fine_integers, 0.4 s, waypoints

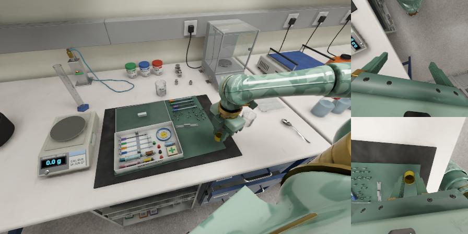R 333 -357 62, 0 0 -100, -100 4 0, 27. L 341 382 238, 0 -1 -100, -57 82 0, 110. Base. Camera 148 -43 508, 58 -37 -73, -54 -84 0
33272,-35717,6223,21767,-22625,45,2729,34091,38151,23778,9410,-29941,68,11000,0,0,0

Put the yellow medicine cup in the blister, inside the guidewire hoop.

39270,-29014,9082,21753,-22607,29,2475,34158,38197,23727,9407,-29936,72,11000,2,-5,-3
